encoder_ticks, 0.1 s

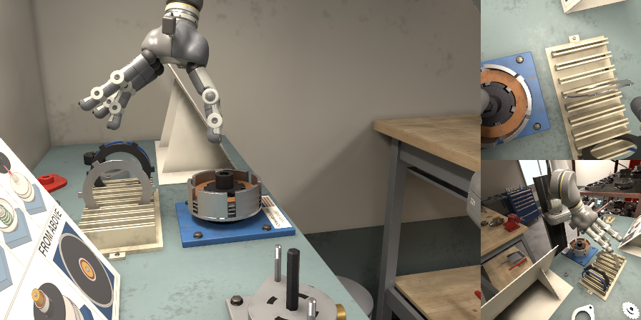R joints 3 30 -18 82 8 90 -61, 666 -42 184, 9 41 -91, 99 7 13, 149, tips 0 -87 176, 30 124 157, 0 85 178, -30 125 157. Torso joints 690. Base. Camera 424 640 332, 16 -95 -29, -99 -16 -2
2078,2384,1845,2982,2141,3073,1350,149,0,-87,176,30,124,157,0,85,178,-30,125,157,690,0,0,2048

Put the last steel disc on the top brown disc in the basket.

2018,2407,1828,2924,2072,3043,1415,149,0,-87,176,30,124,157,0,85,178,-30,125,157,690,0,0,2048
